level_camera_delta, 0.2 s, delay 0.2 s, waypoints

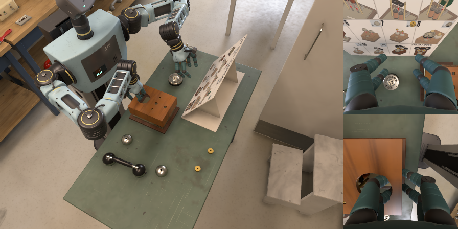R -227 1009 729, 2 100 -1, -89 3 45, 0, tips 19 -7 130, 19 7 130, -19 7 130, -19 -8 130. L 38 897 804, 38 91 -19, -46 1 -89, 56, tips 19 36 131, 19 -36 131, -19 -35 131, -19 36 131. Base. Camera 1953, -4 85 53, 100 5 0

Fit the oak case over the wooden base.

R500506500499500499500t500536471i500452446m500453447r500546449 L499500500500500500499t500499500i500501500m500500500r500500500 B500500500
